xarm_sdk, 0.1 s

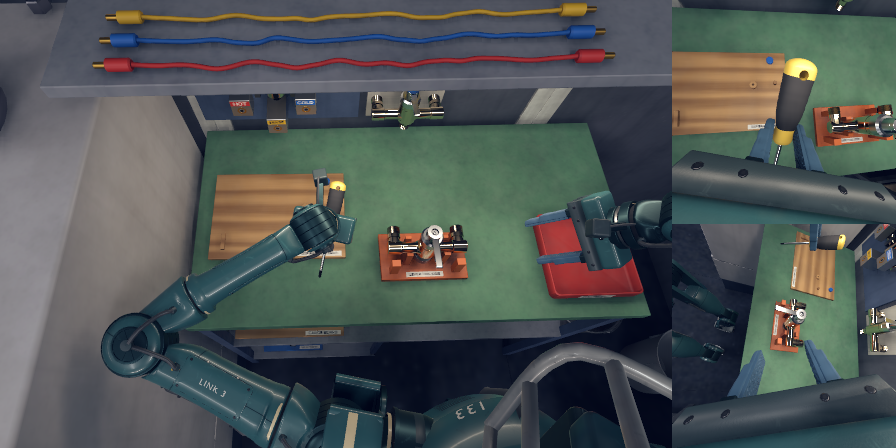R 416 -58 324, 6 56 -82, 80 47 38, 56. L 432 313 208, 46 -3 -89, -6 -100 1, 27. Base. Camera 88 240 994, 40 7 -91, 19 -98 1
right.set_servo_cartesian([415.7, -57.7, 324.2, 155.5, -25.1, 131.3])
right.set_gripper_position(433)
left.set_servo_cartesian([432.1, 312.6, 208.5, 179.6, -27.4, -3.0])
left.set_gripper_position(206)
base.move(0.0, 0.0, 0.0)

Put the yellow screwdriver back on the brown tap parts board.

right.set_servo_cartesian([416.1, -56.8, 323.9, 155.9, -25.1, 131.1])
left.set_servo_cartesian([435.4, 342.2, 189.9, 179.7, -22.9, 14.0])
left.set_gripper_position(0)
